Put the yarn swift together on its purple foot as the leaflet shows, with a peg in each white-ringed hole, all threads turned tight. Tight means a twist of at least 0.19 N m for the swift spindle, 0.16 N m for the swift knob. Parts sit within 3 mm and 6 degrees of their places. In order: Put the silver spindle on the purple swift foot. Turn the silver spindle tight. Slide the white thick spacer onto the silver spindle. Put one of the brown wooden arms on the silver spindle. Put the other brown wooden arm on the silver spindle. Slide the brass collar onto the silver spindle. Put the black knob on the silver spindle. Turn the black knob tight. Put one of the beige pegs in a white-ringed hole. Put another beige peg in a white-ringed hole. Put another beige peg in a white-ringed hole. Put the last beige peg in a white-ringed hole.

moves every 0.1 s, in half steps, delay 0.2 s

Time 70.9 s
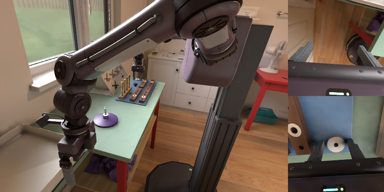C527 R497643609500600500403500525056e545535562 L462609341500600500517500599110e523497324

R504498498500500500460
R504498498500500500490
R501498497500500500490
R501498497500500500490
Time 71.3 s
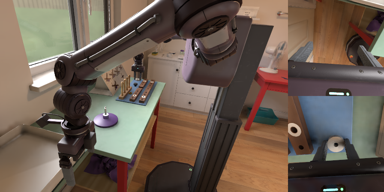C527 R497643609500600500403500525040e545536562 L462609341500600500517500599110e523497324

hold
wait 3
R504480498
R504460498
R503442496
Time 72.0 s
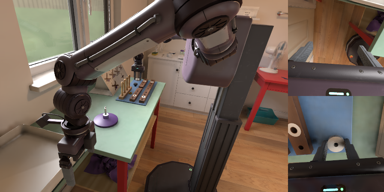C527 R497642609500600500403500525040e545534563 L462609341500600500517500599110e523497324

R501432490
R499426482
R496424472
R492426456
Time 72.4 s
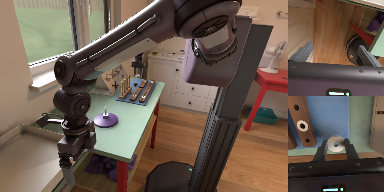C527 R497631608500600500403500525040e550528566 L462609341500600500517500599110e523497324

R489430442
R485436431
R482442421e510478501
R480448413e504478500
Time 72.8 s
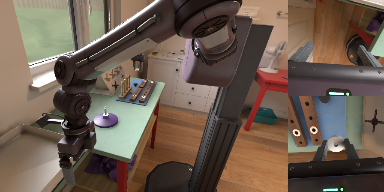C527 R494613598500600500403500525040e559520569 L462609341500600500517500599110e523497324

R479454409
R478460407
R477464405e483476494
R479472404e472476490
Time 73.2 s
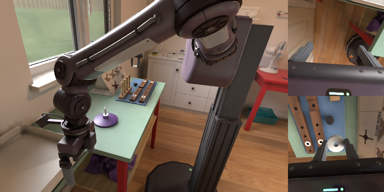C527 R490603581500600501403500525040e561517569 L462609341500600500517500599110e522497324

R478476402498500501500e465474487
R477484401e459474484
R477486401e454472479
R477490401e450472475
